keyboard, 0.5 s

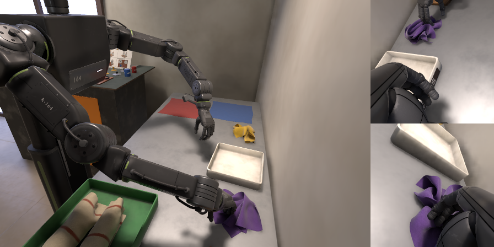R 116 559 442, 2 100 2, 71 -2 70, 44, tips 13 11 104, 18 68 105, 3 68 105, -11 69 103, -23 69 92. L 72 471 770, -25 96 7, -48 -19 85, 32, tips 13 -17 104, 18 -61 105, 3 -62 105, -10 -62 102, -23 -64 92. Base. Camera 1383, 1 48 88, 100 -3 0

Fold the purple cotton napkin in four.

R> d1 f10
